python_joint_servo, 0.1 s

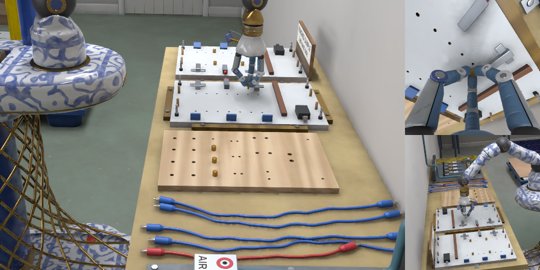R joints -19 52 -10 82 10 47 -9, 591 120 60, -1 -1 -100, 97 26 -1, 6, tips 0 -11 146, 10 5 146, -9 5 146. Torso joints 586. Base. Camera 427 -1410 681, 2 88 -47, 100 -1 2
arm.servo_j([-0.336, 0.906, -0.174, 1.431, 0.180, 0.827, -0.153])
arm.gripper.move(0.006)
arm.move_thumb(0.000, -0.011, 0.146)
arm.move_index(0.010, 0.005, 0.146)
arm.move_middle(-0.009, 0.005, 0.146)
torso.move(0.586)
base.move(0.000, 0.000, 0.000)

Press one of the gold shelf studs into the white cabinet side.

arm.servo_j([-0.336, 0.906, -0.173, 1.433, 0.180, 0.824, -0.154])
arm.gripper.move(0.000)
arm.move_thumb(0.000, 0.001, 0.139)
arm.move_index(-0.007, -0.004, 0.135)
arm.move_middle(0.006, -0.005, 0.136)
